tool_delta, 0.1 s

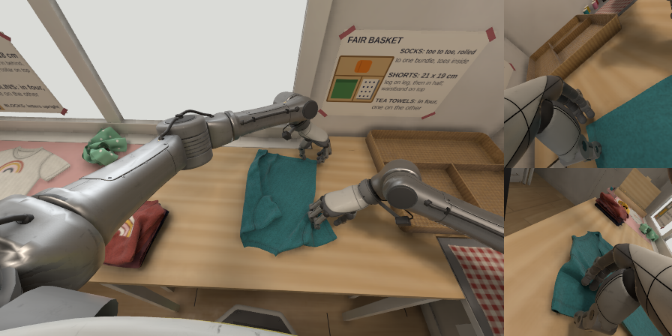R 220 614 277, -5 100 0, -100 -5 -2, 42, tips 14 22 134, 25 79 135, 7 80 135, -11 81 131. L 216 615 529, 1 100 -1, -99 1 17, 38, tips 14 -24 134, 25 -78 135, 6 -78 136, -11 -78 131. Base. Head 9 52. Camera 1494, 0 79 62, 100 0 0

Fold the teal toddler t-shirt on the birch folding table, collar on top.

R500503508500500500501t500500500i500500500m500500500r500500501 L500499508500500500501t500500500i500499500r500500500 B500500500
